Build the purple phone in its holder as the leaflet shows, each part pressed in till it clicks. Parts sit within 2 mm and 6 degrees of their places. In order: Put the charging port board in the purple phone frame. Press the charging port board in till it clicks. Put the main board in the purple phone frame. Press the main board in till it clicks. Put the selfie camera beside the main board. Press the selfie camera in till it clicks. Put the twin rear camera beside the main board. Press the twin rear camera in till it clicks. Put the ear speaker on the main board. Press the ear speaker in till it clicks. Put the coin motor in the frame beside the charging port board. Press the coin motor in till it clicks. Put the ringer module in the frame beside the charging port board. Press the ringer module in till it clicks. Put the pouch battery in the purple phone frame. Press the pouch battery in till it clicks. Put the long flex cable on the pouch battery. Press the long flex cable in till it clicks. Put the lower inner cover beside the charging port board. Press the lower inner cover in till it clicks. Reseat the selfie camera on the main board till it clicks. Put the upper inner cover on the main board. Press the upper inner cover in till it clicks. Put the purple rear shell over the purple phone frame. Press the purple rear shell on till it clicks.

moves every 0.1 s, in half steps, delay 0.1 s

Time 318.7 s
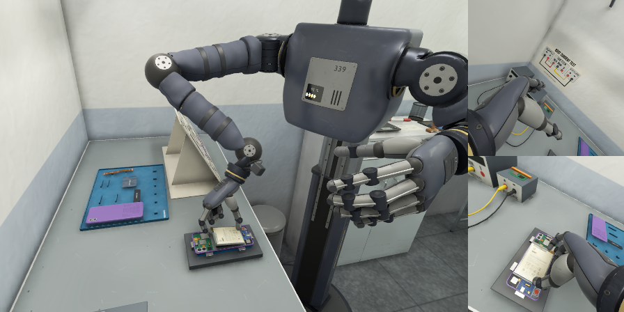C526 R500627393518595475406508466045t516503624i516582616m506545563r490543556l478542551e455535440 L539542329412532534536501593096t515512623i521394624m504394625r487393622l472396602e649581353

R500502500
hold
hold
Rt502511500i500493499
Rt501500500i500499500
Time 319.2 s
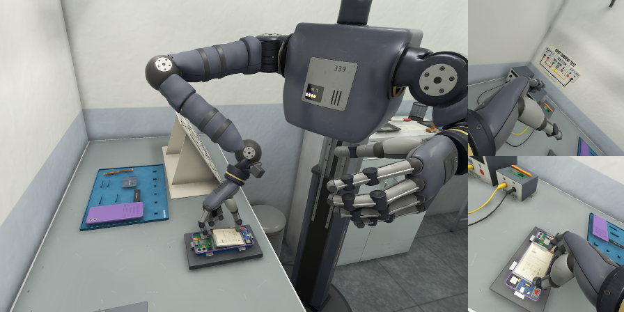C526 R500628393518595475406508466045t516503624i515582616m506545563r490543556l478542551e455536440 L539542329412532534536501593096t515512623i521394624m504394625r487393622l472396602e649581353

R500498500t500499501i500501503
Rt499498501i500503505
Rt500497501i501501507
Rt500494500i500509507m500499503r500499502l500499501
Rt500497500i500512505m500498506r500500504l501498505
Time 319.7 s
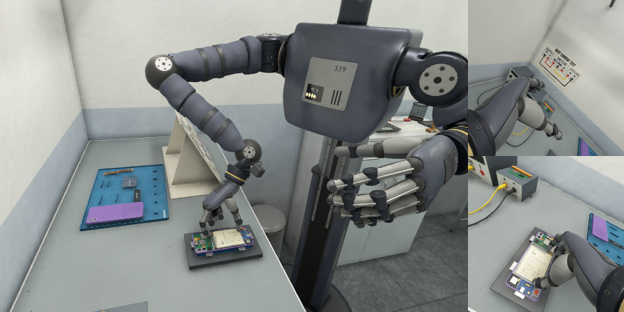C526 R500627393517595475406508466049t516499625i516583624m506545564r490543557l478542551e455535440 L539542329412532534536501593096t515512623i521394624m504394625r487393622l472396602e649581353

Ri500517502m500498507r500498506l500499503
Ri500518499m500499507r500499503l501498505
R494506497i500518498m500500505r500500502l500499504e500496498
R492504497i501520496r500500502e500494498
R490502495i501521495m500500502
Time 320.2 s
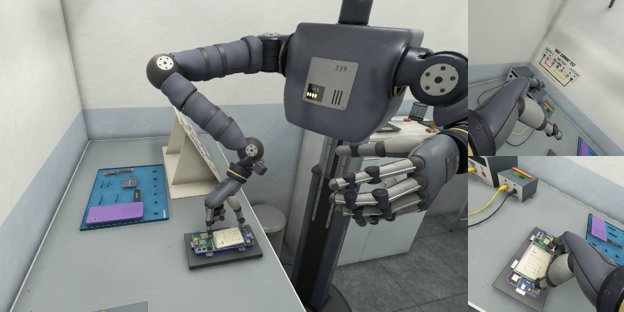C526 R501626393517595475406508466051t516498625i515586628m506543573r490542562l478539558e455535440 L539542330412532534536501593096t515512623i521394624m504394625r487393622l472396602e649580353

R490498495i501522495m500500501r500500502l501500501
R490494495i500524494r500500502l501500501
R488490495i500524494
R488488497i500516495
R498488500i500492502r500499501
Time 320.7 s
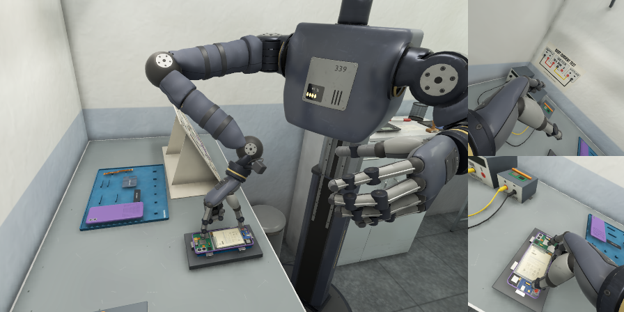C526 R500625393518595475406508466063t516498625i515609622m506543574r490541565l479539559e455533440 L539542329412532534536501593096t515512623i521394624m504394625r487393622l472396602e649581353

R502490500i500486504
R502492500r500499501
Ri500494501
hold
hold
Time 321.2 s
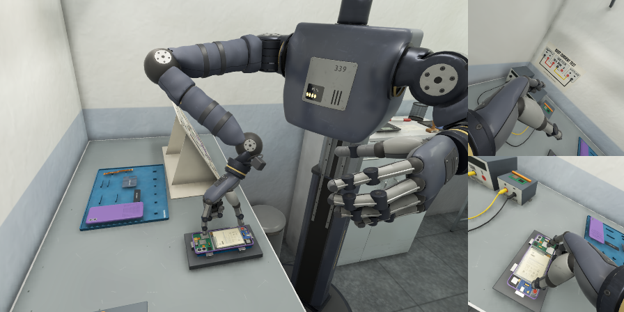C526 R500623393518595475406508466056t516498625i515596625m506543574r490540566l479539559e455531440 L539542329412532534536501593096t515512623i521394624m504394625r487393622l472396602e649581353

Rt499500499
R502502500t499505499i499492496
R502504500502500502500t500508496i500487488
R502504498506500503500t500512489i501485483
R504506496508502505500t501513483i501490486
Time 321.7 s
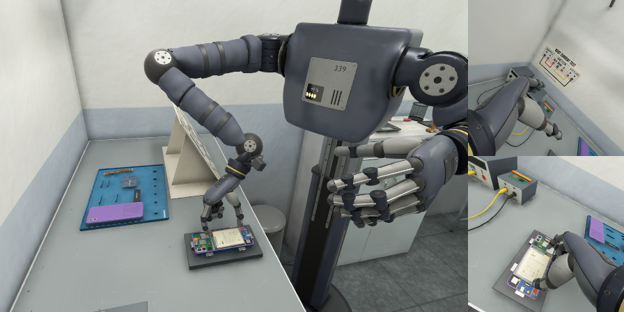C526 R500623393517596476406508466044t515504623i515583618m506543574r490540566l479539559e455532439 L539542329412532534536501593096t515512623i521394624m504394625r487393622l472396602e649581353

R504508494509502507500t500509486i500497493
R506512495511500509500t500504492i500498498
R507512493513500509500t499501499
R507514493515502509500t500504500i500495499m500500498r500500498l500500498
R507514493515502509500t500501500i500499500m500501500r499500500l500499500
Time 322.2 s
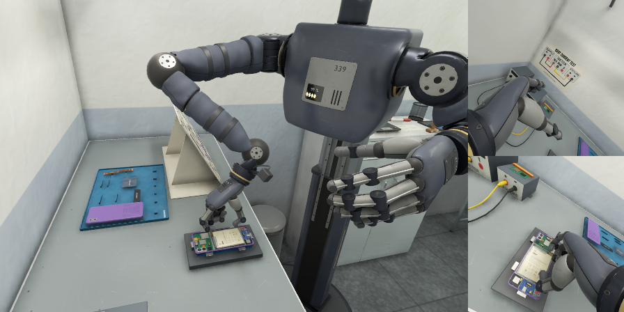C526 R501626391510599486406505468029t515515608i516576607m506543574r490540566l479539559e460534431 L539542329412532534536501593096t515512623i521394624m504394625r487393622l472396602e649581353

R506514495513500509500t501503499i500497500m500500499r500500499l500500499
R506510495511500509500t501500499i500502501m500500501r500500501l500500501e515520483
R506508495509500507500m500500501e511526493
R504508496508500505500e508526499
R502506498506500504500e508522499
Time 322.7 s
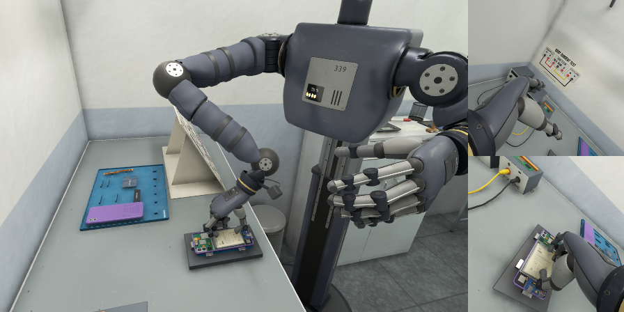C526 R502629390502600497405501468027t516518607i516576608m506544574r490540566l478539559e464539427 L539542329412532534536501593096t515512623i521394624m504394625r487393622l472396602e649580353

R502506500504500502500e504518502
R500506498e499518508
R500508500e499516508
R500512502e502512504
R500514502t499500500e502510502
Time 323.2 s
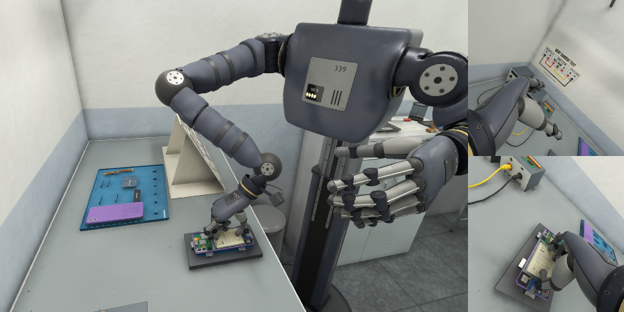C526 R503631390500600499405500468027t516518607i516576607m506544574r490540566l478539559e464543428 L539542329412532534536501593096t515512623i521394624m504394625r487393622l472396602e649580353

R500516502
R498516502502500500500t499499500
R498516502
hold
hold
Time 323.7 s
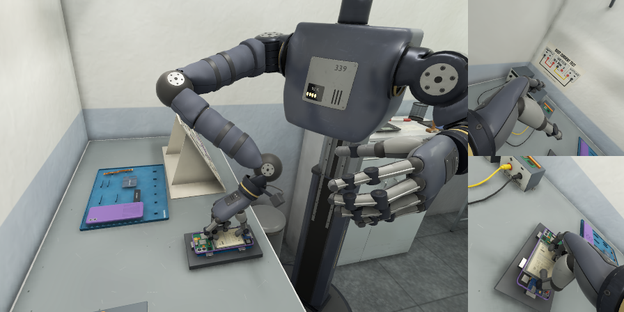C526 R503631390500600499405500469027t516518606i516576607m506544574r490540566l478539559e465543428 L539542329412532534536501593096t515512623i521394624m504394625r487393622l472396602e649580353

R492486503500502500500t501508500i500492501
R478456504498504500500t501506501i500498501
R449434506492512503500t501503499i500497499m500500499r500500499l500500499
R423428513485520507500t501503499i501497499m500500497r500500497l501500497
R404434520477534510500t501502500i501495500m500500501r500500501l501500500
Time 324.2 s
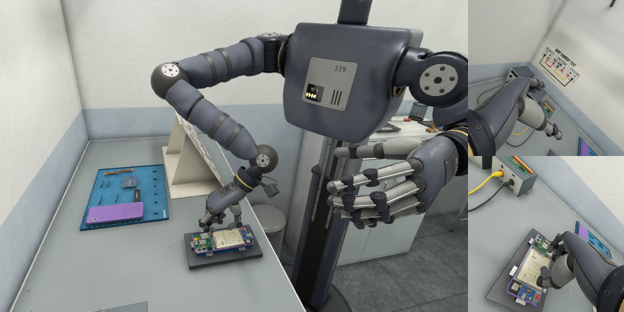C526 R495621391499600496403498475020t517523606i517572607m506544574r490540565l478539559e458534435 L539542329412532534536501593096t515512623i521394624m504394625r487393622l472396602e649580353

R394442523469548513500t501504501m500500501r500500501
R393454527464558517500i500496501r500500502l500500502
R397460527460562517500t500502500i500497500
R399466530461564515500t500502499
R399470534461566513500t499499499
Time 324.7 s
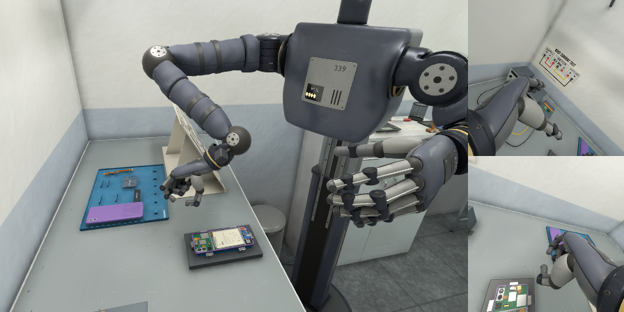C526 R466607397477593470405485527012t517527607i517566608m506544574r490540566l479539559e450531454 L539542329412532534536501593096t515512623i521394624m504394625r487393622l472396602e649580353

R396472539465564509500t500501499i501496499m500500498r500500498l500500499e487490553
R392474545469562505500t500499500i500499500m499500500r500501500l501500500e487472553
R391476553478558500500t500502499i500497499m500500499r500500499l500500499
R394482561486550495500t500501501i499501501m500500501r500500501l500500501
R400490572492542495500
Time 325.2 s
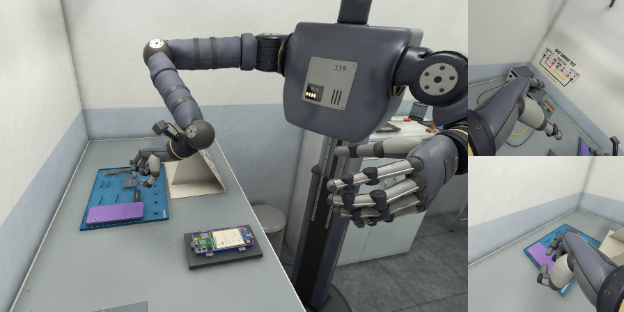C526 R436600409453582467437495578010t517528605i518563607m506544573r490540565l479539559e447527471 L539542329412532534536501593096t515512623i521394624m504394625r487393622l472396602e649580353

R407496580498534498500m500500501
R416504591506524495500i500501500
R427514598513516487500
R443524606518512475500
R454532611521510468500
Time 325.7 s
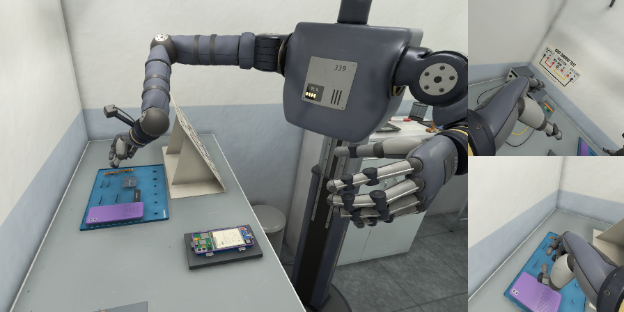C526 R411602437456589485459495591010t517529607i518565608m506544574r490540566l479539560e448525491 L539542329412532534536501593096t515512623i521394624m504394625r487393622l472396602e649580353

R466540612517508461500
R479548611516508457500
R489556609512508459500
R497562606507506464500
R504568599504506474500
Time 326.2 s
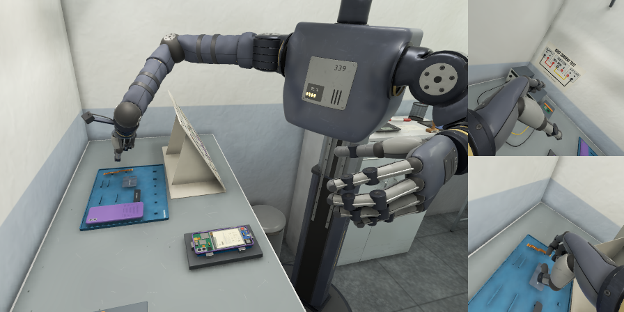C526 R407615465488599498464497593010t517529607i518565608m506544574r490540566l479539560e452527505 L539542329412532534536501593096t515512623i521394624m504394625r487393622l472396602e649580353

R507572585502506482500
R507566559501504490500
R505550531
R503526510
hold
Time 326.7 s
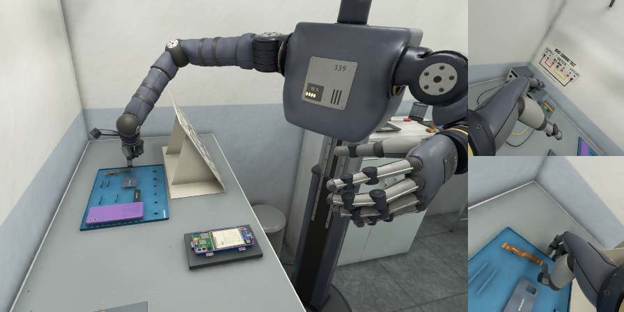C526 R409631482500600500467500595010t517529607i518565608m506544574r490540566l479539560e453531507 L538542329412532534536501593096t515512623i521394624m504394625r487393622l472396602e649580353

R500500498
hold
hold
R494506497
R490514497
